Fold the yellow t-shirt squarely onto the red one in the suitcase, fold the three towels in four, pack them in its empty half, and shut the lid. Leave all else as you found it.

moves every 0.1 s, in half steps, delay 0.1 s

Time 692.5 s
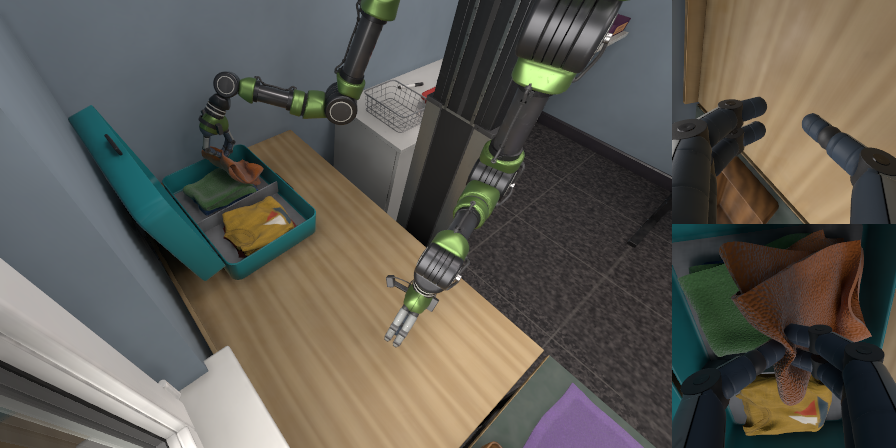C550 R406691483499600499576502565000t500493641i512509644m488510644e507646496 L542701334461580454542559569029t500524646i512477647m488477647e605649418

R452542457503500497500
R454544458503500497500
R454544458503500497500
R454546458503502497500
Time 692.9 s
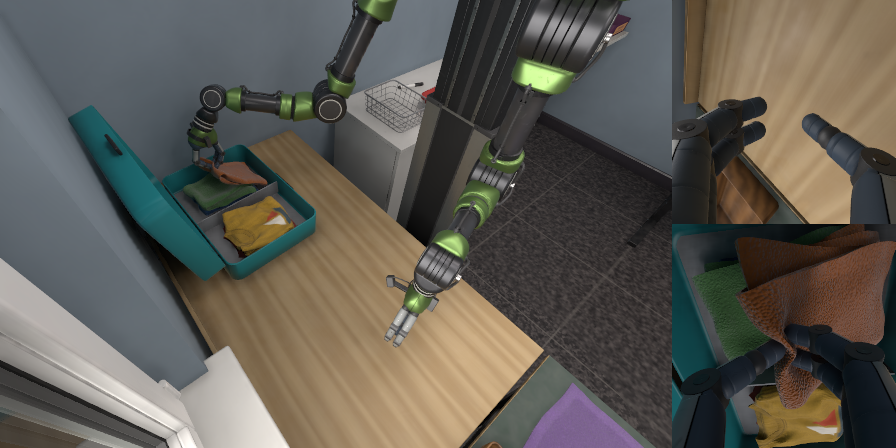C550 R399699476501600501576499565000t500493641i512509644m488510644e498643494 L542701334461580454542559569029t500524646i512477647m488477647e605649418

R455546460503502497500
R458548463503502497500
R462548466503500497500
R467544470503500497500
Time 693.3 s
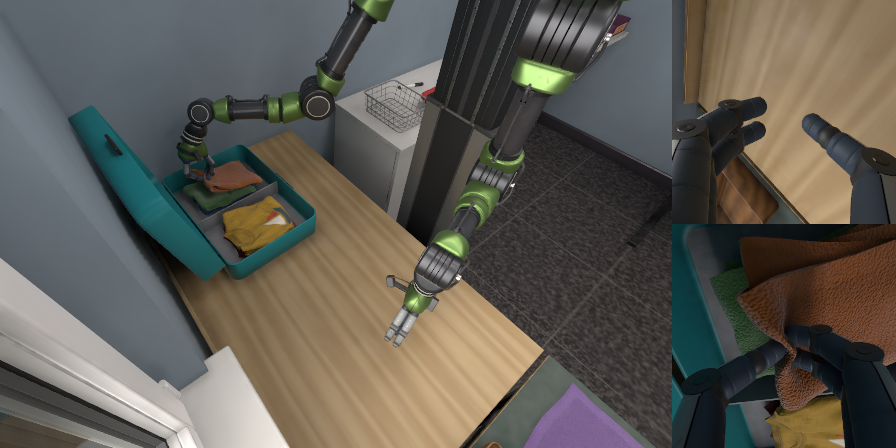C550 R391707470504600503576495565000t500493641i512509644m488510645e488639491 L542701334461580454542559569029t500524646i512477647m488477647e605649418

R474538474503500497500
R484524483
hold
hold
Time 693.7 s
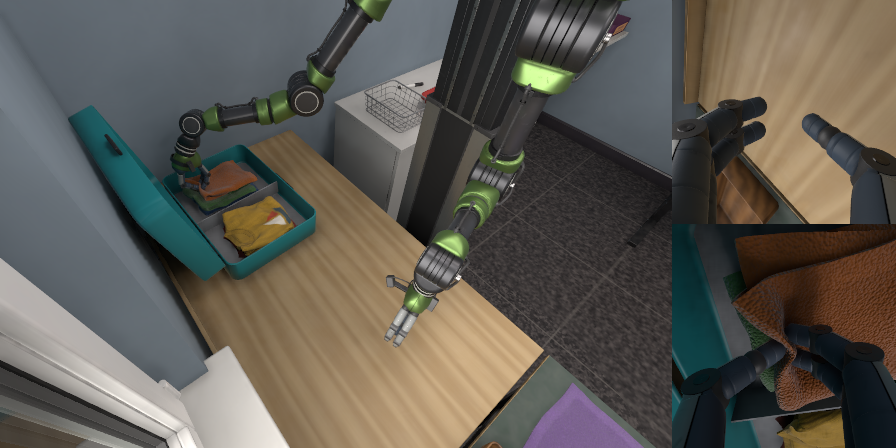C550 R388712467505600504576493565000t500493641i512509644m488510645e481635489 L542701334461580454542559569029t500524646i512477647m488477647e605649418

hold
hold
hold
hold
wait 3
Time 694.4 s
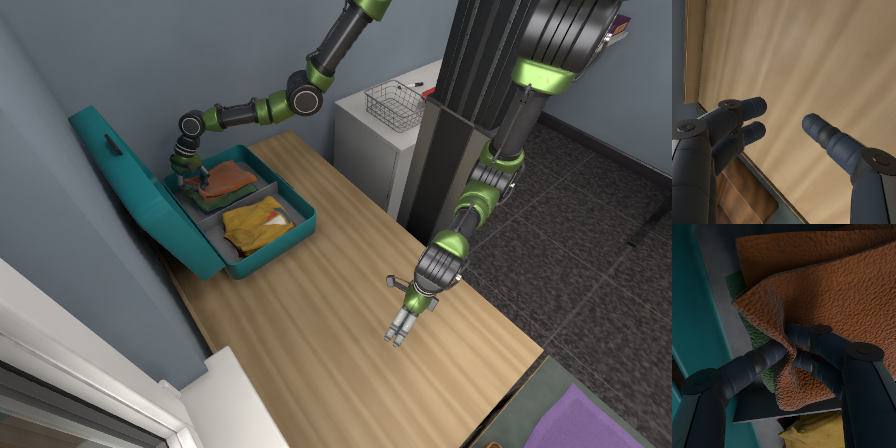C550 R388712467505600504576493565000t500493641i512509644m488510645e481635489 L542701334461580454542559569029t500524646i512477647m488477647e605649418

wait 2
R500502500
R501508498
R499514496501500498500
R499518496
R497518495502500499500
